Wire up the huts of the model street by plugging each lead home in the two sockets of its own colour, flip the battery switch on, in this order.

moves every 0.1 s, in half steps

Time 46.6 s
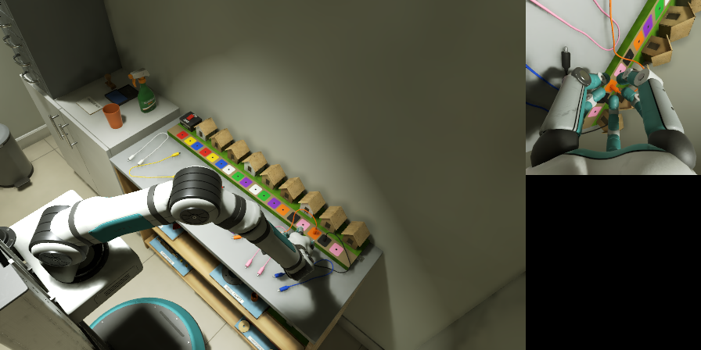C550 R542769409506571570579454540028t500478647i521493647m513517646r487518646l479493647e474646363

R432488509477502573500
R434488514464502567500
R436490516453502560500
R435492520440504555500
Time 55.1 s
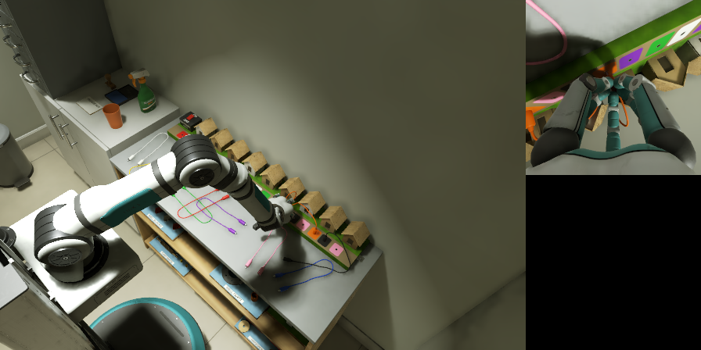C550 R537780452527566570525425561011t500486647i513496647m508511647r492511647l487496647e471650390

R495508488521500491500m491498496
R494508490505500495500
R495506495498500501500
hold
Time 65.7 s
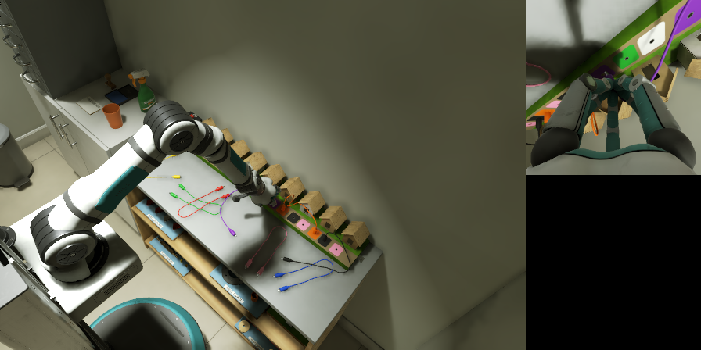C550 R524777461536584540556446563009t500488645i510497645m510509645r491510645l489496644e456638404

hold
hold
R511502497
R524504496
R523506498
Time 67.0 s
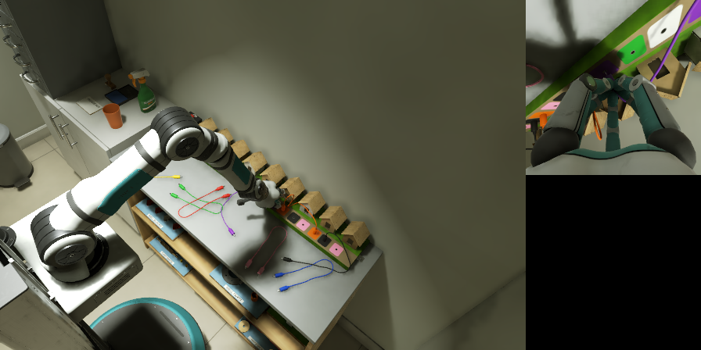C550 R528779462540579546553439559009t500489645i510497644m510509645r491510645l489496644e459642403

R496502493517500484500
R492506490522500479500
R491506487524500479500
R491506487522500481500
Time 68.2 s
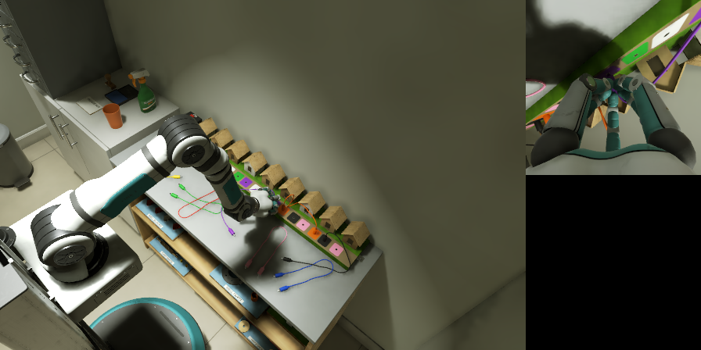C550 R526781459553561559541421546010t500489645i510497644m509510645r492511646l489497644e463647403

R498506499497500505500
R498510499494500507500
R497512497492500508500
R495514497492500508500m496496498
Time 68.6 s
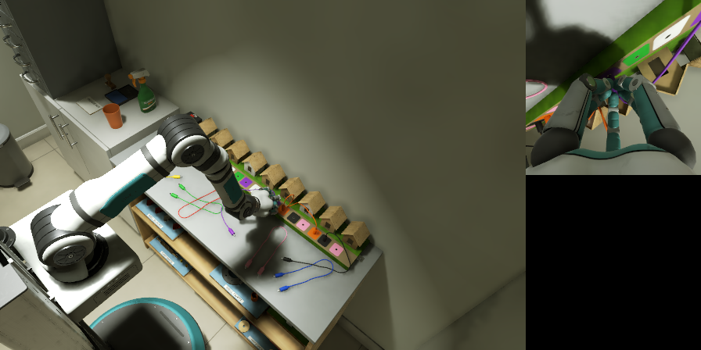C550 R526781459551565557543424548011t500489645i510497644m509512645r492512646l489497644e463646403

R496516499
R498516499497498503500
R498512499
R498512499
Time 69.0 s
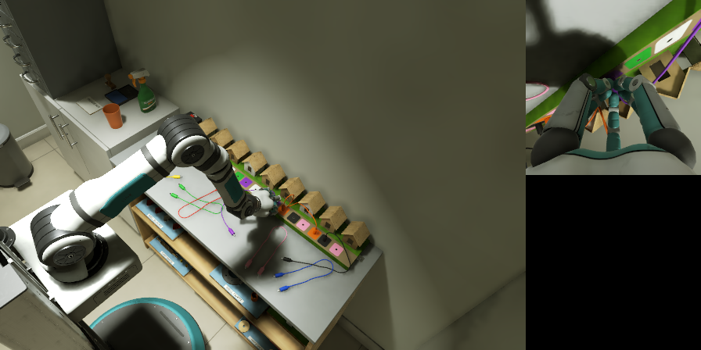C550 R526782459550566556544425550012t500489645i510497644m510512646r492513646l489497644e463647403

hold
hold
R498504499500500500500i498500499
R499496502502500499500t500499500i501499500m498498498r501497498l499499500
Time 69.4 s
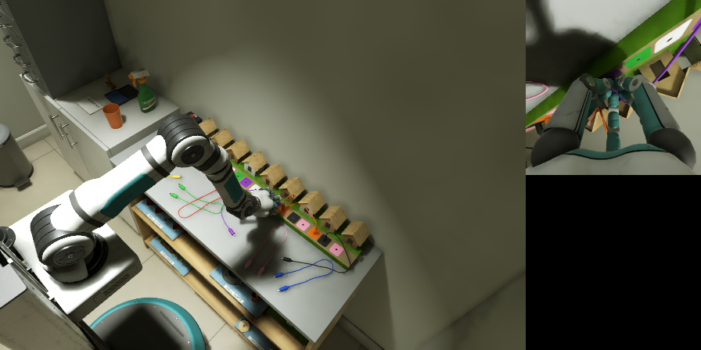C550 R526782459550565557543424549011t500489645i510497644m510512646r491512646l489497644e463647403

R499494502505500497500t500493501i506497501m501502500r498502500l494497501
R500494500505500497500t500490501i510496502m503506501r496506501l491496502
R498494499i509497502m503507502r496507501l492497502
Rt500495501m503507502
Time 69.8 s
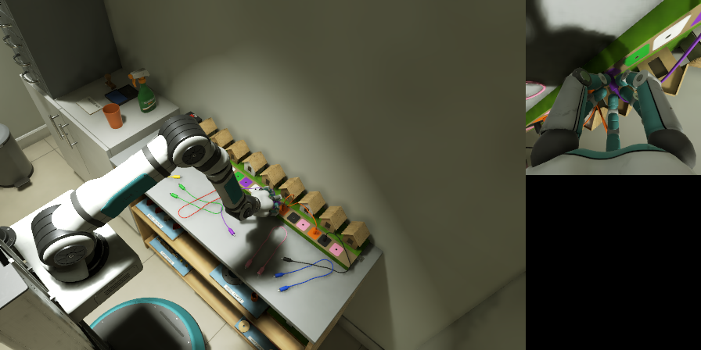C550 R527782459551563558542422547024t500479646i519494646m512515646r488516646l481493646e463647403

Rm503506501
Rr500501500
Rl499500500
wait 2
R498498499
Rm500500501
hold
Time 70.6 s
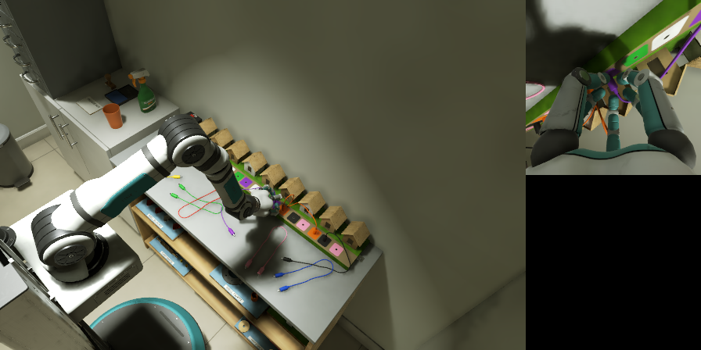C550 R526781459551563558542423547029t500478647i521493647m514520647r487518646l479493646e463647403

Rm500499500
hold
Rm499499499
R490490491m499499500
R473476476498500501500
R450460468486494505500
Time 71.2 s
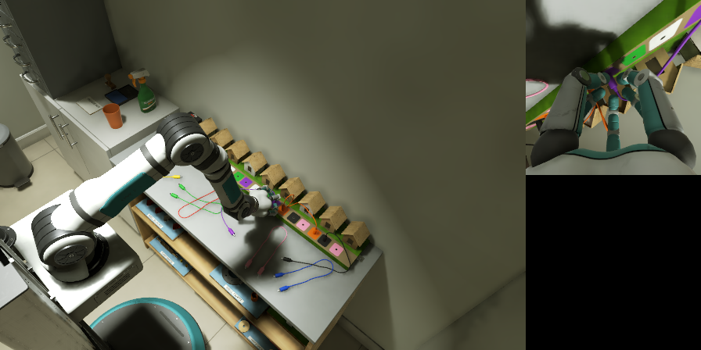C550 R524779457551564558542423548028t500478647i521493647m513518647r487518646l479493646e461644402

R430448467467482506500
R423448478453470504500
R428456491446464502500
R434466501444462502500
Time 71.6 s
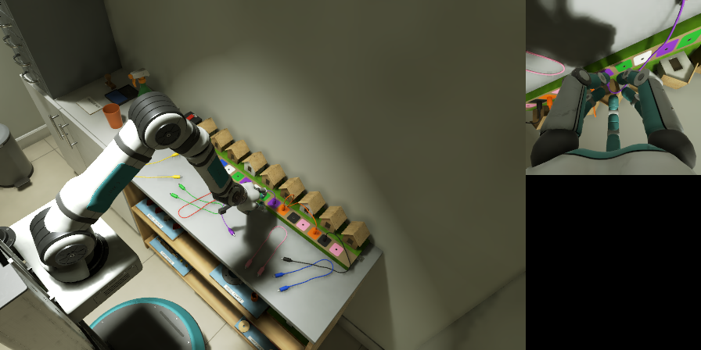C550 R509770452540580544533442575028t500478647i521493647m513518647r487518646l479493646e449627400

R438472509448460501500
R434474516448454501500
R421474525440442499500
R418476530432434499500
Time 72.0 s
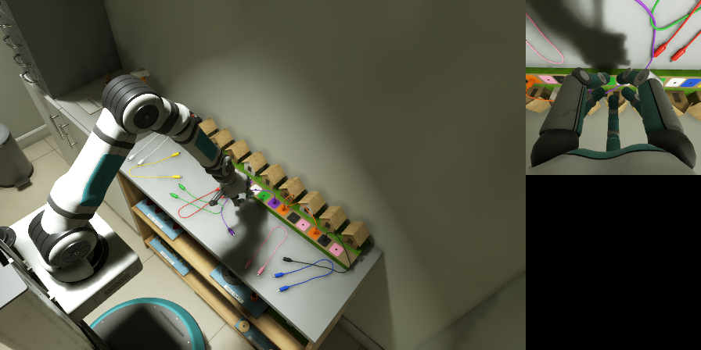C550 R494765455529594521502478598028t500478647i521493647m513518647r487518646l479493646e438620403

R425482532424434499500
R436488533416438497500
R443494535414444496500
R451502531422454496500
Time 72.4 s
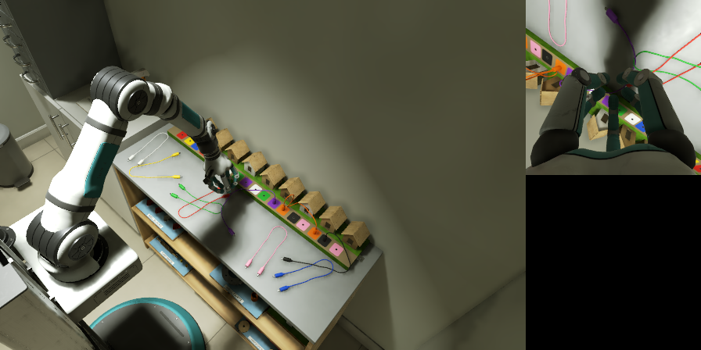C550 R480762461531592477459534584028t500478647i521493647m513518647r487518646l479493646e428626418

R462514519441468497500
R475516508463480499500
R488510499484492500500
hold
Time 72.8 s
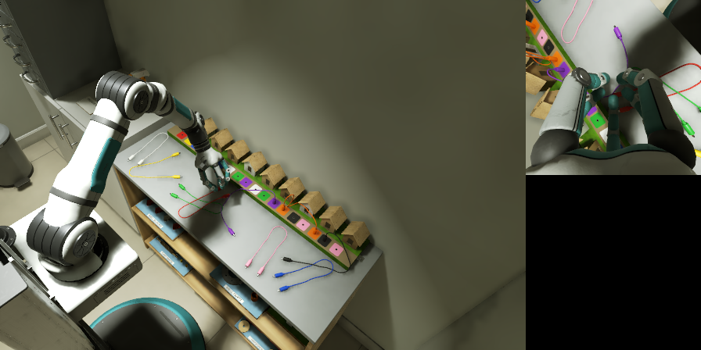C550 R474765464537582456447558562028t500478647i521493647m513518647r487518646l479493646e424637429

R501498496
hold
hold
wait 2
R501500496
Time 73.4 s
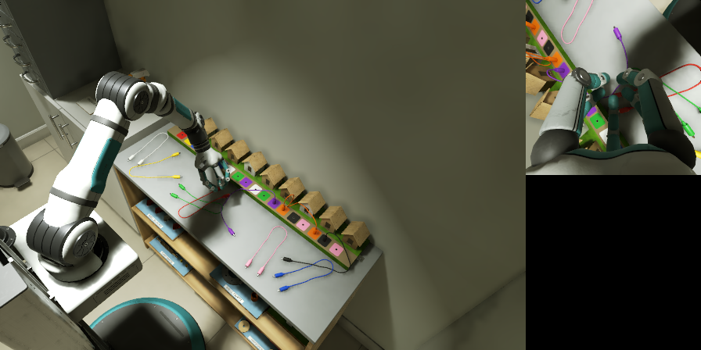C550 R474765463537582456447558562028t500478647i521493647m513518647r487518646l479493646e424637429

hold
R501498496
hold
R498496499
R483488510502490499500
R462478525504480499500
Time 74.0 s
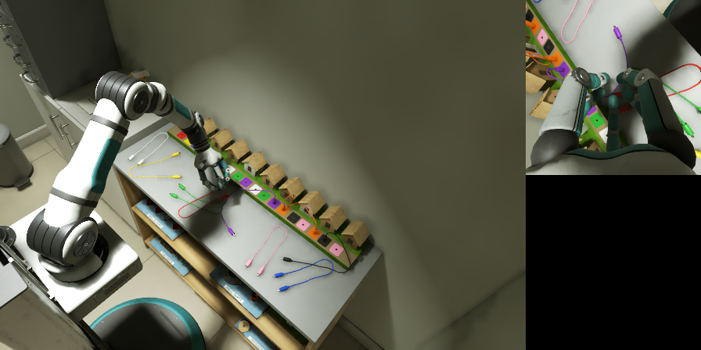C550 R473764464539582457446558561028t500478647i521493647m513518647r487518646l479493646e423636429

R437480543514460504500
R416490559522442510500
R406500566529432514500
R403506570532430519500
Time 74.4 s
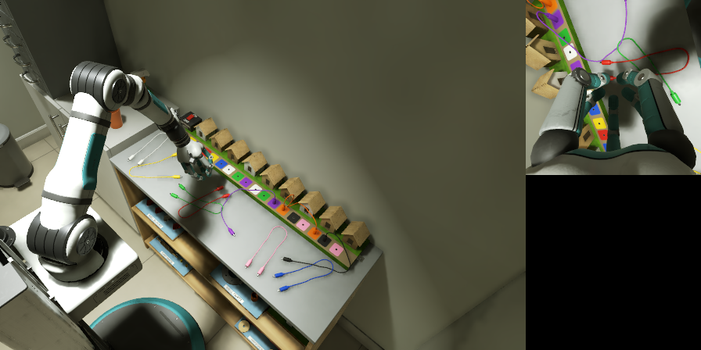C550 R457762477545588486423547543028t500478647i521493647m513518647r487518646l479493646e412627425

R405510572525430515500
R404512574514434508500
R402516576499438496500
R403516578490442483500
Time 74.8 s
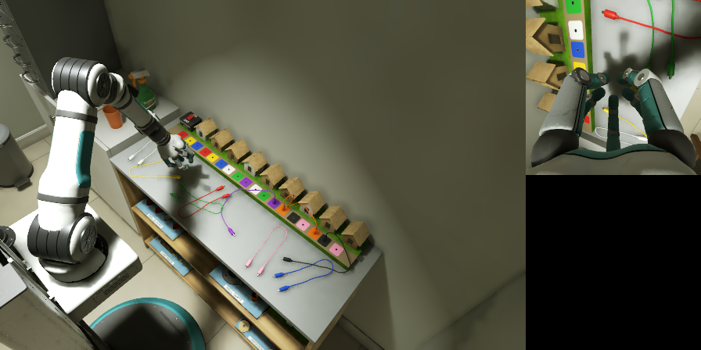C550 R437765494539591515408539505028t500478647i521493647m513518647r487518646l479493646e404625425

R403518578486446474500
R404520576485450469500
R411522570490456475500
R424524561496464482500
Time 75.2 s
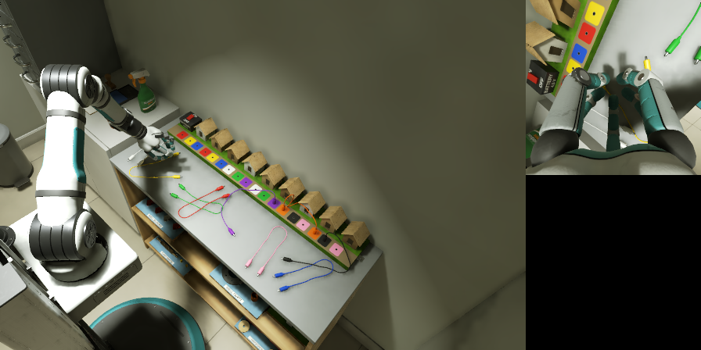C550 R416769511550584523423555468028t500478647i521493647m513518647r487518646l479493646e390636434

R449526546500474492500
R469526533502484499500
R487516519
R495506505502498501500
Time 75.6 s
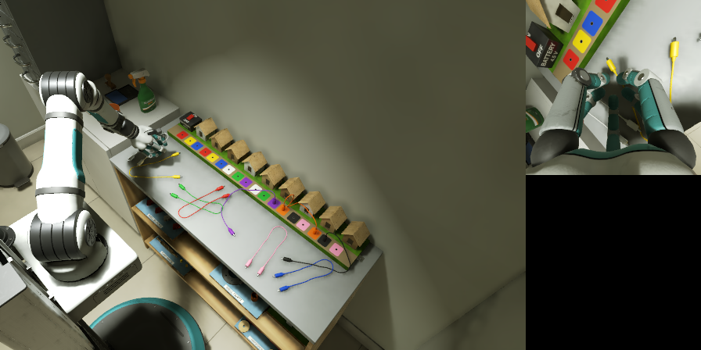C550 R408775520550582529430558458028t500478647i521493647m513518647r487518646l479493646e385643438

hold
R501496496
hold
hold
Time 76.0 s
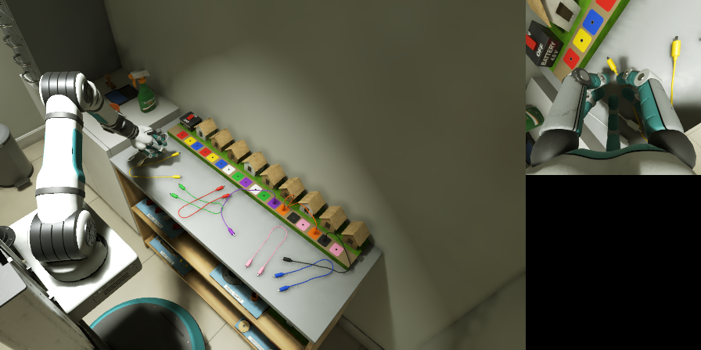C550 R408775520549582530430558458028t500478647i521493647m513518647r487518646l479493646e385643438

hold
hold
R501496496
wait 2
R501498498
